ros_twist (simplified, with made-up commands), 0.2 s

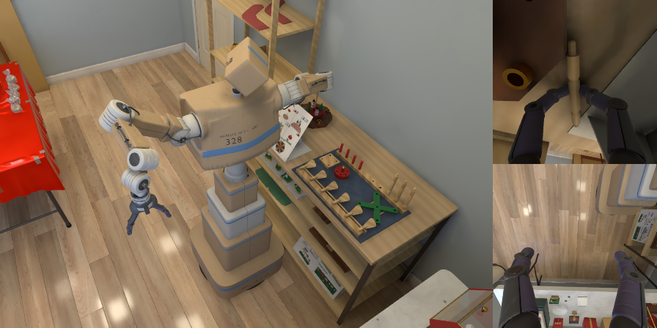R 287 -521 345, 0 0 -100, 0 100 0, 126, tips 0 -74 146, 0 74 147. L -261 542 16, -11 -7 -99, 50 -87 0, 12, tips 0 13 145, 0 -15 146. Base. Camera 1087 -615 1417, -59 37 -72, 51 86 2

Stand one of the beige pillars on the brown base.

right_twist: {linear: {x: -0.001, y: 0.002, z: 0.001}, angular: {x: 0.00, y: 0.00, z: 0.00}}
right_gripper: {position: 0.126}
right_thumb: {thumb_x: 0.000, thumb_y: 0.000, thumb_z: 0.000}
right_index: {index_x: 0.000, index_y: 0.000, index_z: 0.000}
left_twist: {linear: {x: 0.002, y: -0.003, z: 0.037}, angular: {x: 0.00, y: 0.00, z: 0.00}}
left_gripper: {position: 0.000}
left_thumb: {thumb_x: 0.000, thumb_y: 0.000, thumb_z: 0.000}
left_index: {index_x: 0.000, index_y: 0.000, index_z: 0.000}
cmd_vel: {linear: {x: 0.000, y: 0.000}, angular: {z: 0.00}}
